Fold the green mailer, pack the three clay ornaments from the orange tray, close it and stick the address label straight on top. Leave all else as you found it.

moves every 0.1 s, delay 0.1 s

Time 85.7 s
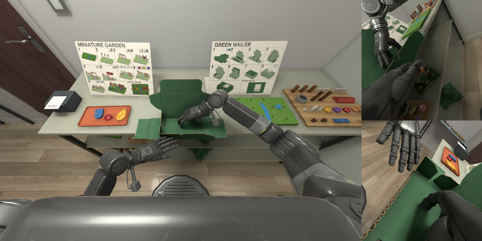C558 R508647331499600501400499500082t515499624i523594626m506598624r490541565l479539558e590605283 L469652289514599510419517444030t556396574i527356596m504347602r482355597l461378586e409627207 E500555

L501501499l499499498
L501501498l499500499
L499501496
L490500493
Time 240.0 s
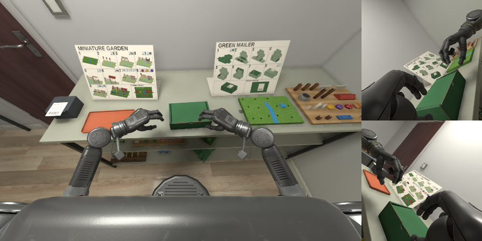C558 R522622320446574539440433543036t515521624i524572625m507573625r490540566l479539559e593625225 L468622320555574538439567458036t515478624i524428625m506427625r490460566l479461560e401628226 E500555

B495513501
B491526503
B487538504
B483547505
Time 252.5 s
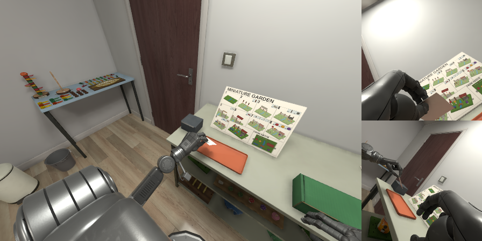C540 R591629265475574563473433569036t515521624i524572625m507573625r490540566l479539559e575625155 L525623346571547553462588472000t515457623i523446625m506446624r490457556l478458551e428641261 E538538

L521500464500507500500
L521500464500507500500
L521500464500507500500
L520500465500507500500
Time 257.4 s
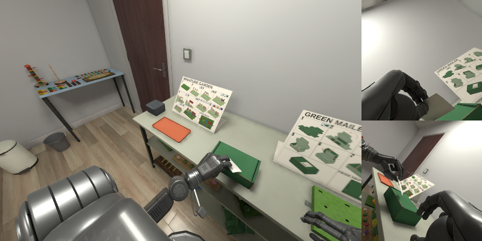C540 R591629266475574563473433569036t515521624i524572625m507573625r490540566l479539559e575625155 L541623316579547539458588479000t515458623i523447624m506446625r490457556l478458551e431640251 E538538

E488506
E462518
E431533
E407544
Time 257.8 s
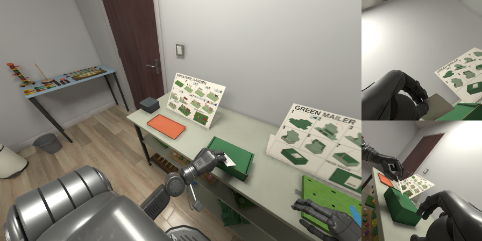C544 R585627278468574559465433565036t515521624i524572625m507573625r490540566l479539559e583623166 L529622321573547549461588474000t515458623i523447624m506446625r490457556l478458551e429639242 E530541

E403546
E419538
hold
hold
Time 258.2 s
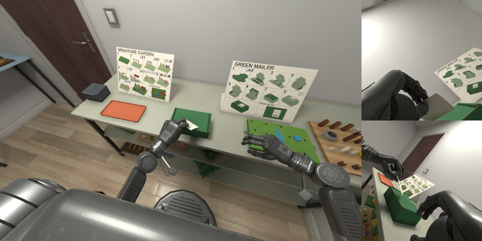C554 R561623308449574544444433548036t515521624i524572625m507573625r490540566l479539559e599619203 L494618329551547572473588461000t515458623i523447624m506446625r490457556l478458551e427635219 E510551

hold
hold
hold
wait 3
Le489500504
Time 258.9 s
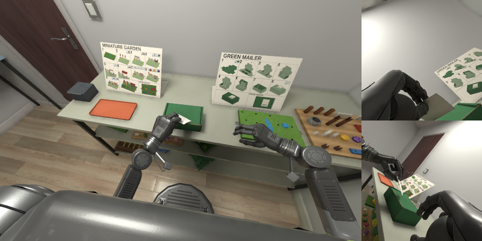C555 R559623310448574542443433547036t515521624i524572625m507573625r490540566l479539559e600619206 L491618329549547573474588461000t515458623i523447624m506446625r490457556l478458551e428635218 E508552

Le482499508
Le482499508
Le486498507
Le488498506
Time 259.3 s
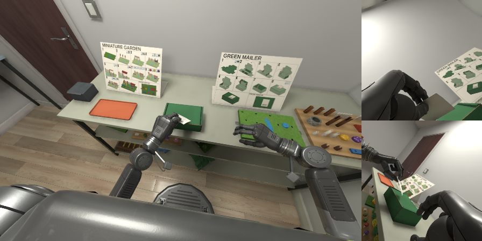C555 R559623310448574542443433547036t515521624i524572625m507573625r490540566l479539559e600619206 L491618329549547573474588461000t515458623i523447624m506446625r490457556l478458551e421634221 E508552

Le489498506
Le490499505
Le491499505
Le492499505
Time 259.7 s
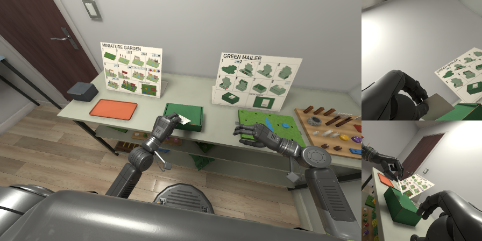C555 R559623310448574542443433547036t515521624i524572625m507573625r490540566l479539559e600619206 L491618329549547573473588461000t515458623i523447624m506446625r490457556l478458551e417634223 E508552

Le492499505
Le492498505
hold
Le493498505
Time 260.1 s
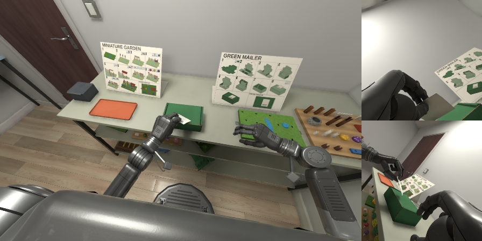C555 R559623310448574542443433547036t515521624i524572625m507573625r490540566l479539559e600619206 L491617329549547573474588461000t515458623i523447624m506446625r490457556l478458551e414633225 E508552

Le490498506
Le490498507
Le490497507
Le489497508
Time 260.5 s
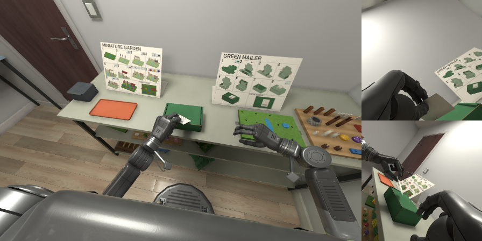C555 R559623310448574542443433547036t515521624i524572625m507573625r490540566l479539559e600619206 L491617329549547573473588461000t515458623i523447624m506446625r490457556l478458551e410632228 E508552

Le487496510
Le485495513
Le481493516
R495499508499498497500 L502502506501497499500e497500511
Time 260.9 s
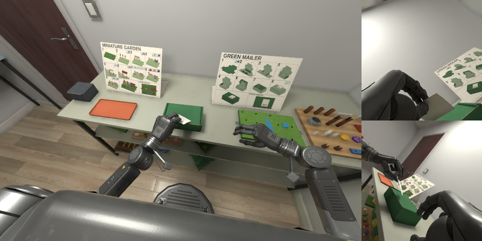C555 R559623310448574542443433547036t515521624i524572625m507573625r490540566l479539559e600619206 L491618329549547573473588461000t515458623i523447624m506446625r490457556l478458551e403630233 E508552

R487498520497495493500 L508504515503491499500e529512498
R482498531494493490500 L513506522504487498500e555520488
R479498537493492487500 L515506525504485498500e567518486
R478498539494492486500 L515508525504484498500e560512494
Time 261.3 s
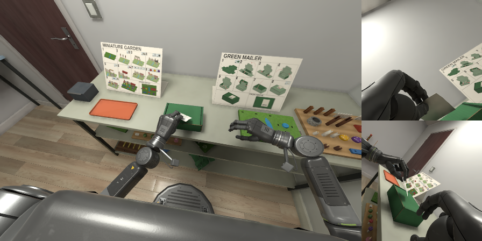C555 R553623318453582534432442545036t515521624i524572625m507573625r490540566l479539559e606616224 L494619335540543581481590462000t515458623i523447624m506446625r490457556l478458551e422636231 E508552

R476496539494491486500 L515508524504484498500e543507510
R475496538493491486500 L514506523505485499500e524505525
R474497539493491486500 L512506522505486499500t499492497i499506498m500506497e517503531
R475498538494492487500 L509504517503490499500e513501524
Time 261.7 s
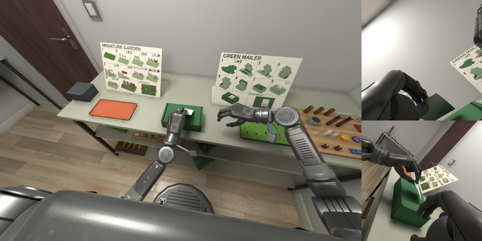C555 R544622334468593520416462540036t515521624i524572625m507573625r490540566l479539559e603611252 L500622345521536591491593465000t515458623i523447624m506446625r490457556l478458551e435638238 E508552

R475497538494492487500 L504501508501495499500e507500512
R475496537494491486500
R474496536495491486500
R476497534495492487500
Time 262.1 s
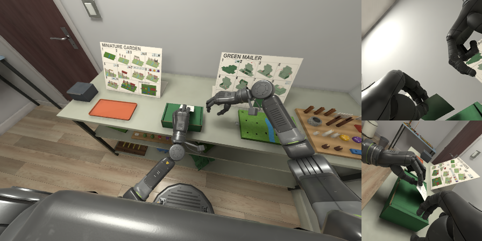C555 R535622350485599507406483531036t515521624i524572625m507573625r490540566l479539559e590602277 L502623348515535593495594466000t514458623i523447624m506446624r490457556l478458551e437638241 E508552

R479498530495493488500
R485498521497495492500
R493498509499498496500 L500499499
hold
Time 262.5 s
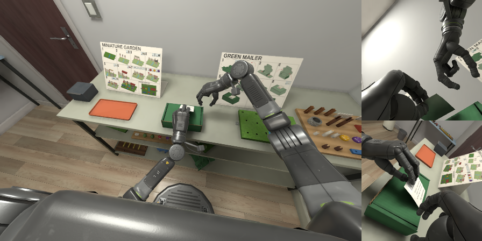C555 R528622360499600500403499523036t515521624i524572625m507573625r490540566l479539559e580593289 L502623348515535593495594466000t514458623i523447624m506446624r490457556l478458551e437638240 E508552

R500498498501500500500
R500499499
hold
hold
